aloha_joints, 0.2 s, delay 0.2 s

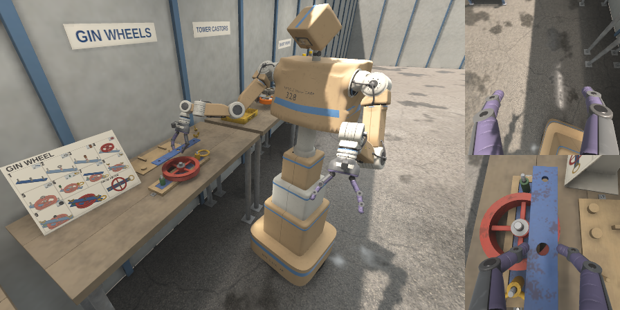R joints 49 3 34 64 23 -86 21, 582 -441 103, 48 13 -87, 26 -97 0, 43, tips 0 -29 146, 0 30 146. L joints 19 17 -6 120 17 -107 100, 463 373 163, 51 19 -84, 34 -94 -1, 126, tips 0 75 146, 0 -74 147. Torso joints 589. Base. Camera 1070 548 678, -58 -64 -51, -73 68 -4
[0.328, 0.304, -0.097, 2.087, 0.295, -1.865, 1.744, 1.00, 0.000, 0.075, 0.146, 0.000, -0.074, 0.147, 0.849, 0.059, 0.598, 1.122, 0.404, -1.499, 0.362, 0.34, 0.000, -0.029, 0.146, 0.000, 0.030, 0.146, 0.589, 0.000, 0.000, 0.000]

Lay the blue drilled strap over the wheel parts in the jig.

[0.326, 0.304, -0.096, 2.089, 0.295, -1.866, 1.743, 1.00, 0.000, 0.075, 0.146, 0.000, -0.074, 0.147, 0.911, 0.037, 0.589, 0.970, 0.396, -1.366, 0.410, 0.22, 0.000, 0.001, 0.134, 0.000, -0.014, 0.126, 0.589, 0.000, 0.000, 0.000]
